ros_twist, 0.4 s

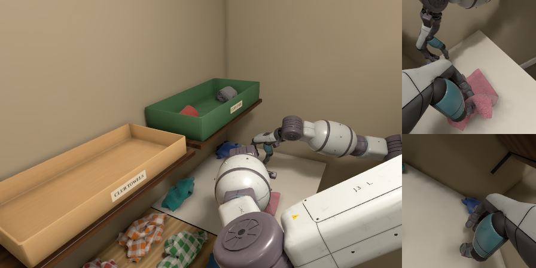R 669 -254 882, 14 -13 -98, 97 -20 17, 40, tips 22 28 153, 30 88 154, 5 89 154. L 551 6 870, 0 1 -100, -16 99 1, 8, tips 21 -45 151, 30 -73 154, 6 -74 153. Base. Camera 200 774 1518, 57 -71 -41, -79 -61 -5

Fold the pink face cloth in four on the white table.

right_twist: {linear: {x: 0.000, y: 0.000, z: 0.000}, angular: {x: 0.00, y: 0.00, z: 0.00}}
right_gripper: {position: 0.040}
right_thumb: {thumb_x: 0.000, thumb_y: 0.000, thumb_z: 0.000}
right_index: {index_x: 0.000, index_y: 0.000, index_z: 0.000}
right_middle: {middle_x: 0.000, middle_y: 0.000, middle_z: 0.000}
left_twist: {linear: {x: 0.015, y: -0.080, z: -0.002}, angular: {x: 0.11, y: 0.02, z: 0.00}}
left_gripper: {position: 0.000}
left_thumb: {thumb_x: 0.000, thumb_y: 0.000, thumb_z: 0.000}
left_index: {index_x: 0.000, index_y: 0.000, index_z: 0.000}
left_middle: {middle_x: 0.000, middle_y: 0.000, middle_z: 0.000}
cmd_vel: {linear: {x: 0.000, y: 0.000}, angular: {z: 0.000}}
